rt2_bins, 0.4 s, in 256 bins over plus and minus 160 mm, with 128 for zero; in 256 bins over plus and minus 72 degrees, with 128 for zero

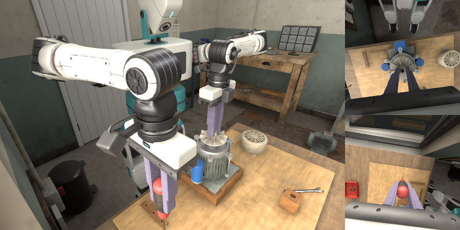R 580 -302 260, 0 0 -100, -98 -17 0, 28. L 436 -7 229, 0 0 -100, -18 98 0, 23. Base. Camera 806 -425 597, -72 49 -49, 57 82 -2

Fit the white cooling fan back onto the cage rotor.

0 128 128 128 128 128 128 254 128 128 111 128 128 128 255 128 128 128
